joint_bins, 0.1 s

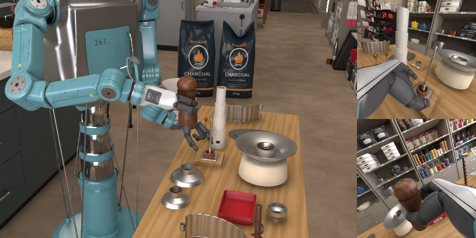R joints 39 30 -34 91 69 -37 49, 584 -81 1081, 7 91 -40, 100 -8 0, 38, tips 15 20 124, 21 72 125, 4 74 125. L joints 11 -1 -42 80 -56 -82 154, 475 130 842, 77 -3 -64, -4 -100 0, 41, tips 15 -8 125, 15 -85 125, 6 -44 74. Torso joints 398. Base. Camera 1335 -908 1490, -64 67 -38, 72 69 2

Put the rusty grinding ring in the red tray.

128 128 128 128 128 128 128 61 128 128 128 128 128 128 128 128 128 131 128 129 121 129 132 131 91 129 119 128 129 136 128 128 128 126 128 128 128 128
